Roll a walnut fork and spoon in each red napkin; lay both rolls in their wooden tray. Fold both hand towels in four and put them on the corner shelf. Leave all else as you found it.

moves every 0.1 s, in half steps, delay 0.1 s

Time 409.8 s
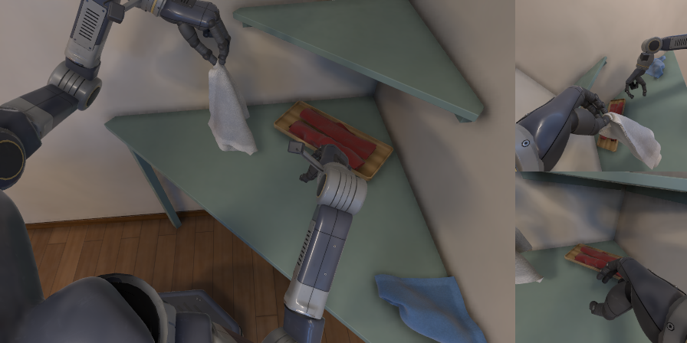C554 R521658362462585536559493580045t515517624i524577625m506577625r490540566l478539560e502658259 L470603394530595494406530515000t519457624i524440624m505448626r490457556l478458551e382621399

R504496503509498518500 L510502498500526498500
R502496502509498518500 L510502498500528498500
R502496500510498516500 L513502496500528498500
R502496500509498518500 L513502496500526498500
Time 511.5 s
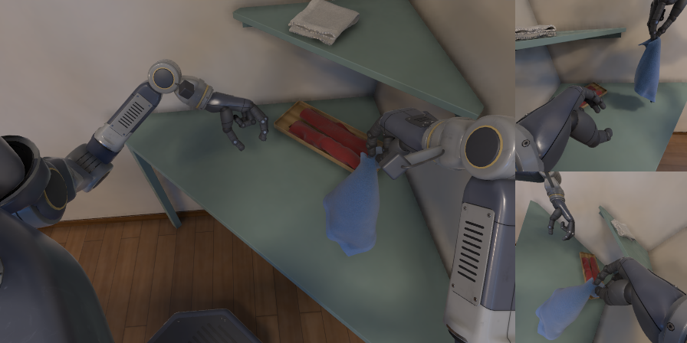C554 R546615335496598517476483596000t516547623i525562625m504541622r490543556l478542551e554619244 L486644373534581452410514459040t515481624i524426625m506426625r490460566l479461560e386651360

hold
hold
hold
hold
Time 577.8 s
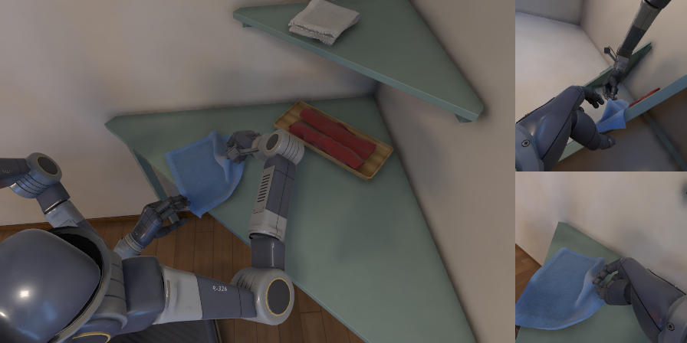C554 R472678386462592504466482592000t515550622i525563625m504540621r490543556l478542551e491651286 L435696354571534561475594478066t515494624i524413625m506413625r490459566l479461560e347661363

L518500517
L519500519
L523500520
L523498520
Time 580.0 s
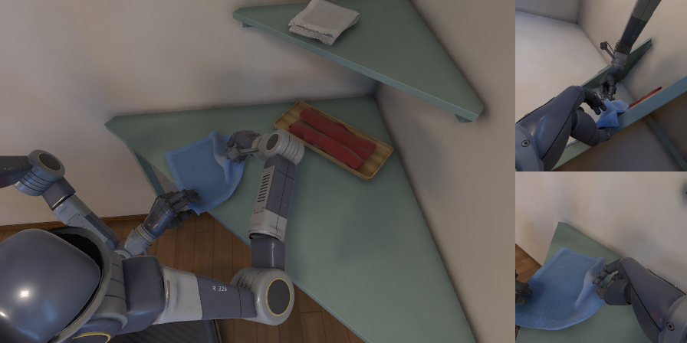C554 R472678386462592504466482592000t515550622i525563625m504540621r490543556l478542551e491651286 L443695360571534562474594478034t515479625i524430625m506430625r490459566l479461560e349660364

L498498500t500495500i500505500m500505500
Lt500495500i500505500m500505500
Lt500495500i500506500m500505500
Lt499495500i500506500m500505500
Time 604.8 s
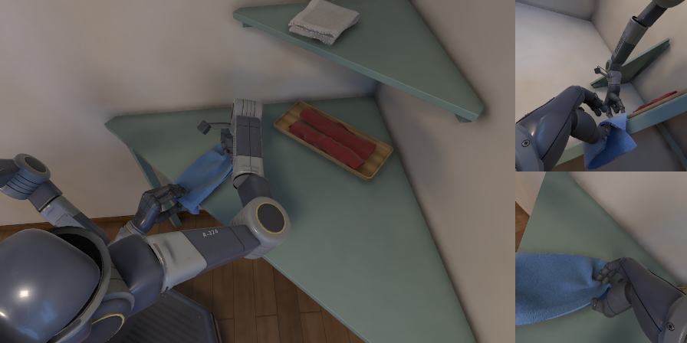C554 R467691399494597476466521592035t515523624i524573625m507573625r490540566l478539559e490636311 L434691363572529563484595474023t515472624i523434625m506434625r490460566l478460559e339661362

Rt501512497i499495499m499494498r500500497l501500497
Rt501512497i500494499m500493498l501501497
Rt500506498m500496499r500500497
Rt500500501i500499500m500499501r500500497l501501498
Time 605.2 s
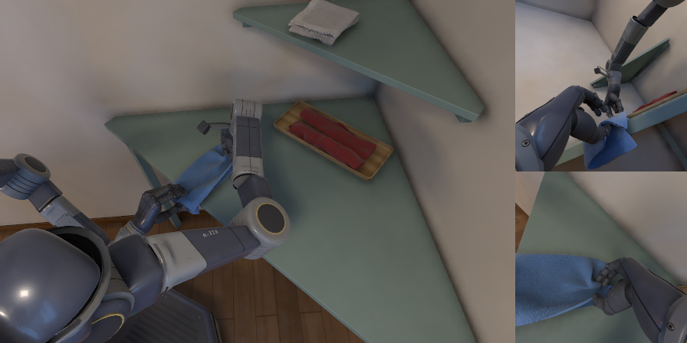C554 R467691399493597476467521592020t516534622i523569624m506568623r490540563l479539557e490636311 L434691363572529563484595474023t515472624i524435625m506434625r490460566l479461560e339661362

R498492498t499496502i500501501l500500498 L491500491502498500500
R498484500t499495502m500501501r500500497l500500498 L483500479506496501500
R500478500r500501499 L478500472506496501500
R498476498t500492501m500502501r500500505l500499505 L478500474506496501500
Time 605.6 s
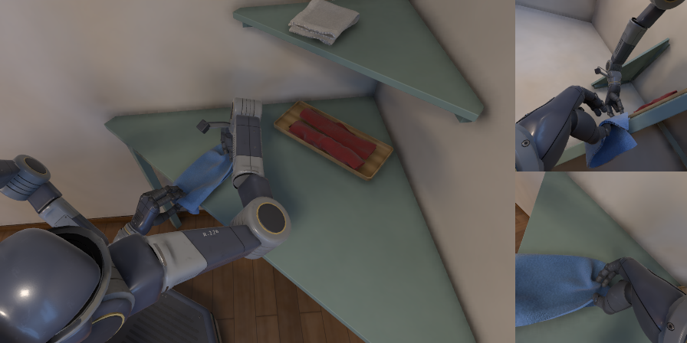C554 R467690399493597476467521592021t515532623i523569625m506567624r490540560l479540554e491636311 L433691361571529564484596475023t515472624i524435625m506434625r490460566l479461560e339662361

R498476498t500492501i500501500m500503501r500501505 L479500477506496501500
R498476498 L481502477506496499500
R500474498r500500502 L483502479506496499500
R500472498 L487502482506496501500
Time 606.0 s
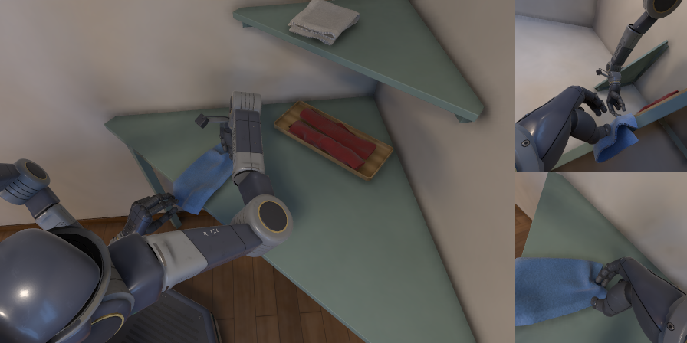C554 R467685399494597476467521592030t515524624i523570625m506570625r490541565l479539559e491634312 L428692356569526568484597479023t515472624i524435625m506434625r490460566l479461560e339663359

R501470494504504499500 L490502486506496501500
R502468484509508497500 L493502491506496501500t500503500i500497500m500497500
R508466473510510498500e525502459 L495502495506496499500t500511500i500488500m500488500
R514466462512510498500e526504449 L494504497507498497500t500519500i500480500m500480500
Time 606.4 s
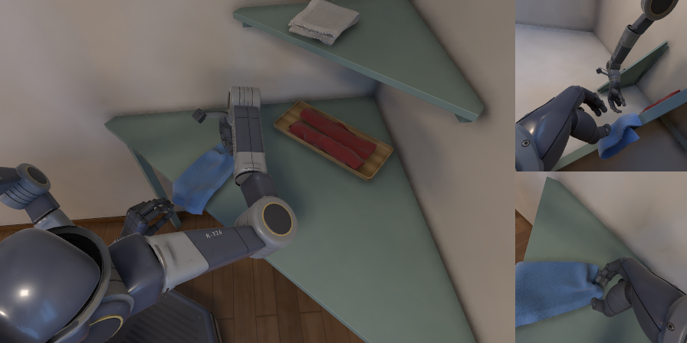C554 R467679399494597478469519593032t515524625i523570625m506570625r490540566l479539559e494633309 L426692354567523570485597482023t515472624i524434625m506434625r490460566l479461560e339664357

R517464454512510498500e525508443 L496506499505498497500t500518500i500482500m500482500
R519462446510510498500 L496508501505498495500
R521462441510510498500 L493508503505498495500
R524464439510510498500 L491510503505498497500
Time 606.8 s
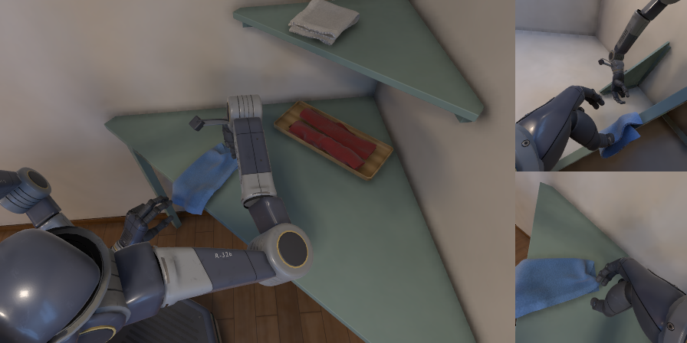C554 R471671389494599489478510597032t515523625i523570625m506570625r490540566l479539559e500635296 L425693354566518573488598487063t515491624i524414625m506414625r490460566l479461560e340666355

R522466439510510498500 L491512503505498497500
R522466439510510498500 L491512503505496497500
R519470440510510500500 L491512505505496495500e493510479
R521472443508510499500 L491512505e488512474
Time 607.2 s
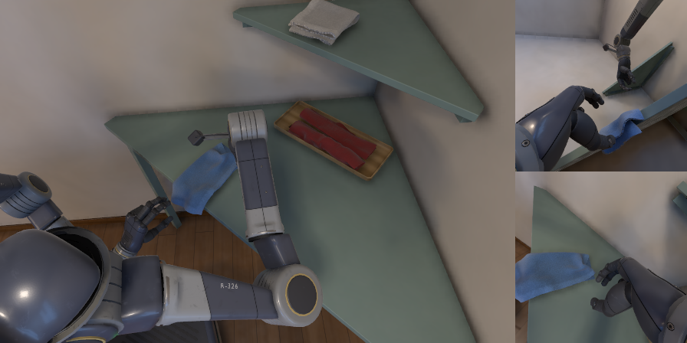C554 R477663376496600498486501599032t515523625i523570625m506570625r490540566l479539559e501639280 L423696355565514575490599490065t515493624i524413625m506413625r490460566l479461560e341667352

R519474442509508497500 L493512503505498497500
R519474440509508497500e492508436 L495512503505498495500
R520476438508508499500 L495512503
R520476436508508499500 L498510502
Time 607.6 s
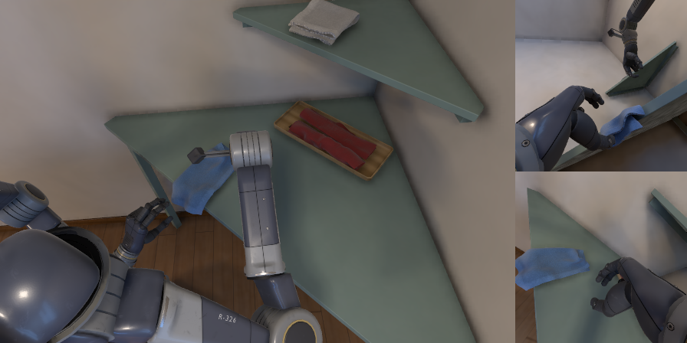C554 R482657363497600506493494600032t515523625i523570625m506570625r490540566l479539559e500642266 L422698356564509576494600493065t515493624i524413625m506413625r490460566l479461560e340669347

R521478432509508497500 L497510504
R521478432509508497500 L499510504
R521478430508508499500 L499510504
R523482431508508499500e457514437 L501510504
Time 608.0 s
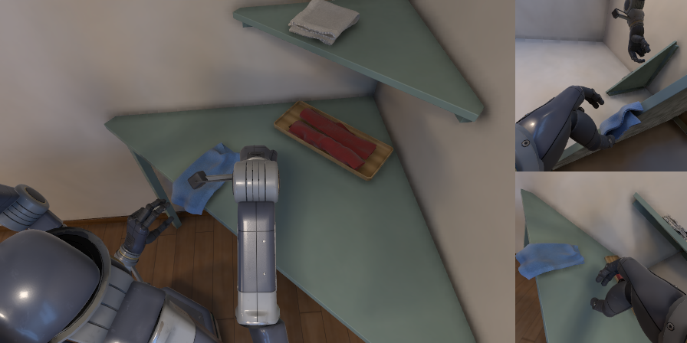C554 R487652349499599514499486599032t515523625i523570625m506570625r490540566l479539559e493646251 L422701357564509576495600493065t515493624i524413625m506413625r490460566l479461560e340670345

R515488454 L499508504
R503494482500502498500
hold
hold
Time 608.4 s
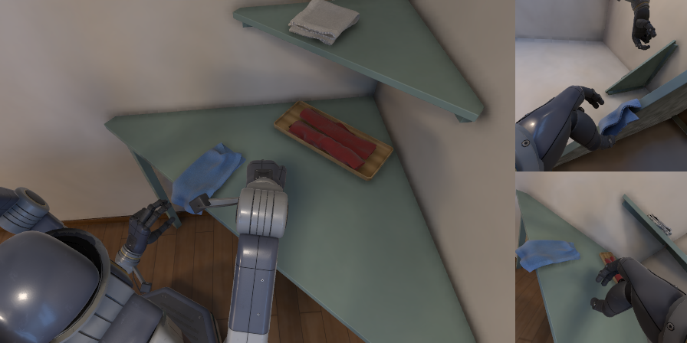C554 R490650339500598518503482598032t515523625i523570625m506570625r490540566l479539559e487648242 L422703357564509576494600493065t515493624i524413625m506413625r490460566l479461560e341671344

hold
R498498498
L500498500t500503500i500497500m500497500
L504498503
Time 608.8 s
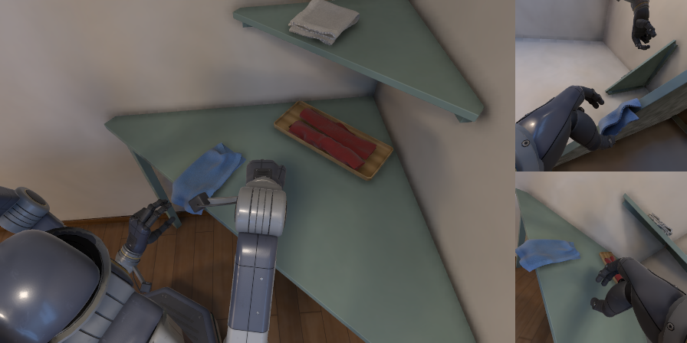C554 R490650339501599517503483598032t515523625i523570625m506570625r490540566l479539559e487648242 L422703357564509576494600493065t515493624i524413625m506413625r490460566l479461560e341671344

L505498505i500497500m500497500
L507498507
L507498507t500501500
L507498507
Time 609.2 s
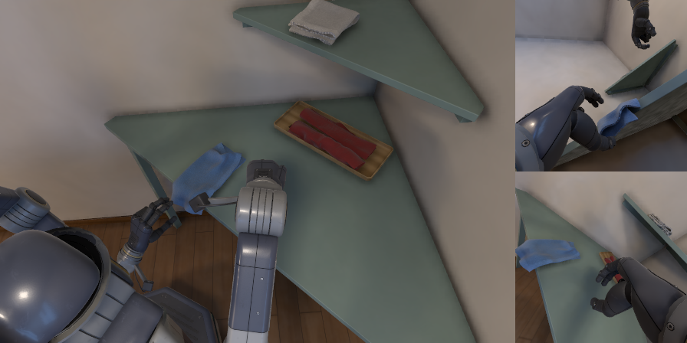C554 R490650339501599517503483598032t515523625i523570625m506570625r490540566l479539559e487648242 L424702359564509576494600493071t515496624i524410625m506410625r490460566l479461560e341671343

L507498507
L505498507
L505498507
L507498507
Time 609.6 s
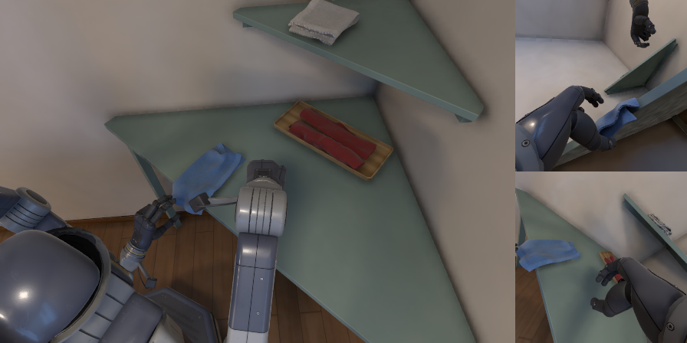C554 R490650339501599517503483598032t515523625i523570625m506570625r490540566l479539559e487648242 L426702360564509576494600493072t515497624i524410625m506410625r490460566l479461560e342671343

L507500507
L507500507
L505498505
L505498505
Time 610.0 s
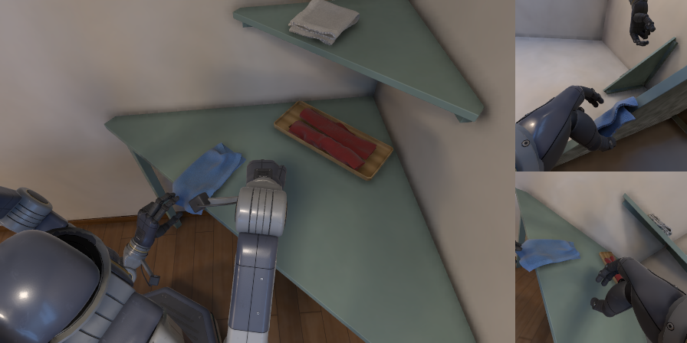C554 R490650339501599517503483598032t515523625i523570625m506570625r490540566l479539559e487648242 L427702362564509576494600493072t515497624i524410625m506410625r490460566l479461560e343671343

L507498507
L507498509
L505498507
L505498507
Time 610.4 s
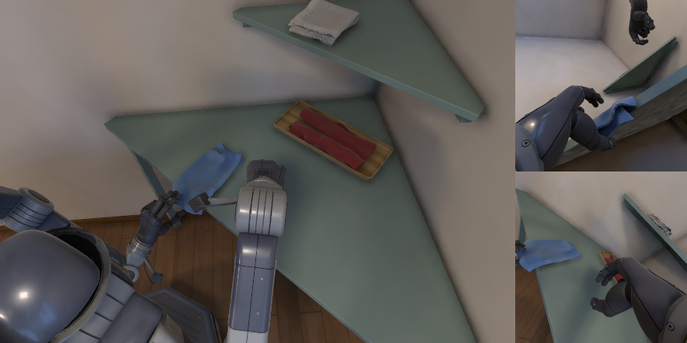C554 R490650339501599517503483598032t515523625i523570625m506570625r490540566l479539559e487648242 L430702364564509576494600493072t515497624i524410625m506410625r490460566l479461560e344671344

L505498507
L505498509
L505498509
L507498507e503502494
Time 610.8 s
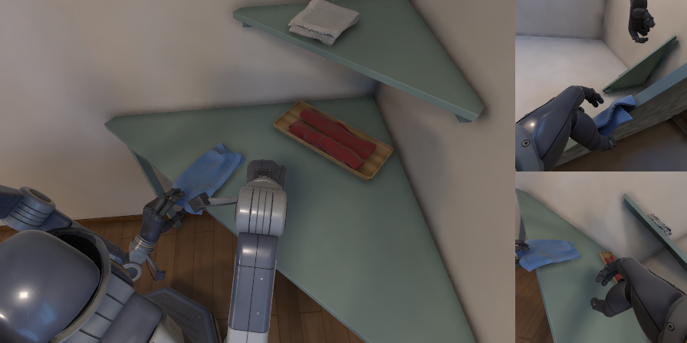C554 R490650339501599517503483598032t515523625i523570625m506570625r490540566l479539559e487648242 L431702366564509576494600493072t515497624i524410625m506410625r490460566l479461560e345671344

L507500507
L505500507
L505498509
L505498509
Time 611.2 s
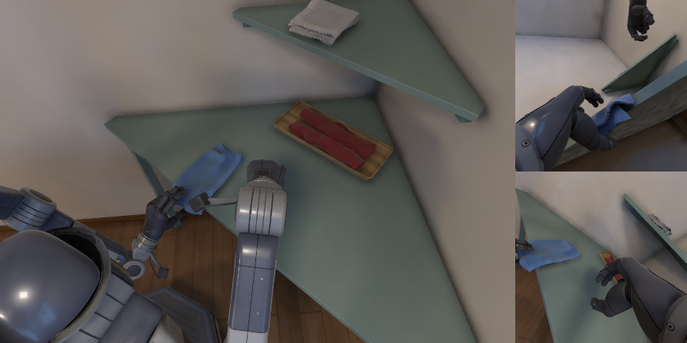C554 R490650339501599517503483598032t515523625i523570625m506570625r490540566l479539559e487648242 L433702367564509576494600493072t515497624i524410625m506410625r490460566l479461560e346671343

L505500507
L505500507
L505498509
L505498507
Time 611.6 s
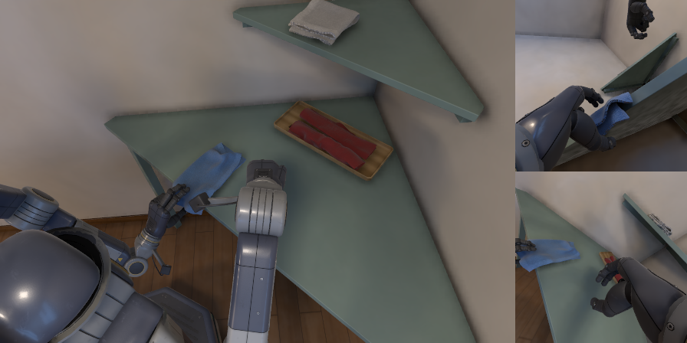C554 R490650339501599517503483598032t515523625i523570625m506570625r490540566l479539559e487648242 L434702369564509576494600493072t515497624i524410625m506410625r490460566l479461560e347670344

L505498507
L503498505
L500494502
L496490499
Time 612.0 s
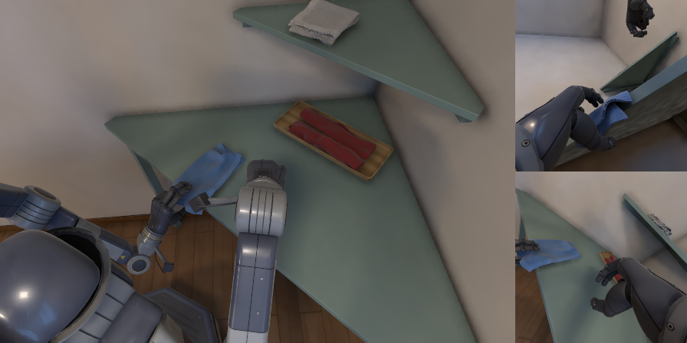C554 R490650339501599517503483598032t515523625i523570625m506570625r490540566l479539559e487648242 L436701371564509576494600493072t515497624i524410625m506410625r490460566l479461560e348670345

L494488497
L495488495
L494488497
L496490497
